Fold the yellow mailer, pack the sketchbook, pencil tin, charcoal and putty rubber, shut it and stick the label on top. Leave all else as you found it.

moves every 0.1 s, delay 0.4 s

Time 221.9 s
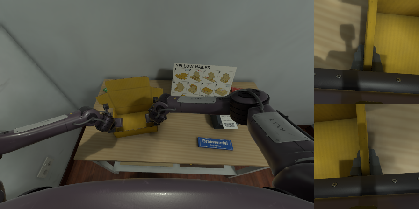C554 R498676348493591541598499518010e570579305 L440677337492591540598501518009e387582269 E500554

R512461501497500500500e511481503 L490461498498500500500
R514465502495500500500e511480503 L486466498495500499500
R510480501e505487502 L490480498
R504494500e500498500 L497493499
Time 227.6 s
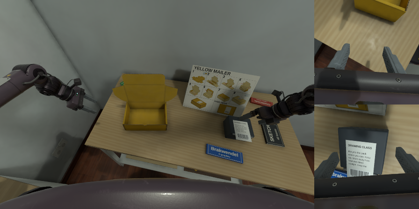C554 R625652332477596518597524497110e632554251 L418644348553584509522497402063e381565269 E500554

R539513493504506492500
R534512490508510492500 L498500498500500500500
R530512488510512492500
R526511487510512492500
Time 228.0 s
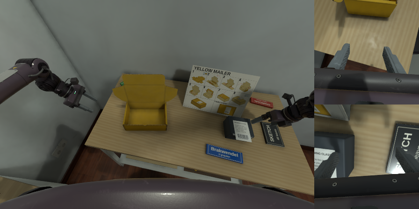C554 R644659332485597518599515498110e630557257 L416644349557582501502500400063e385563277 E500554

R515506492506507495500
R504500497
R499499500501501500500 L500500500
hold
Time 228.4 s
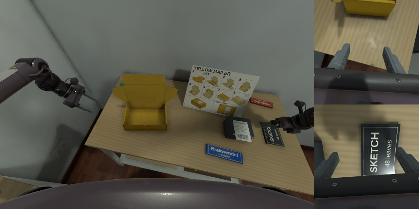C554 R662665329498596527599505489110e631558253 L416643348557582500500500400063e385563277 E500554

hold
hold
hold
R499498499 L499499498
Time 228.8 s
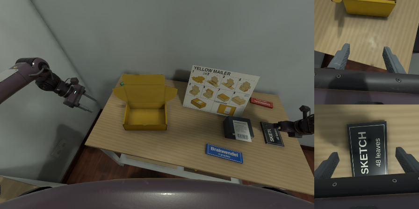C554 R667668327506594533598500480110e632558250 L416643349557582500500500400063e385563278 E500554

R498497499 L498499498
L498499498
hold
hold
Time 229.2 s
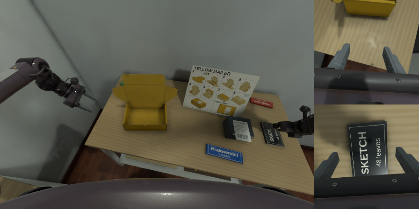C554 R667668327506594534598501480110e632558250 L416643349557582500500500400063e385563278 E500554

hold
R501509499
R503519498
R502521498
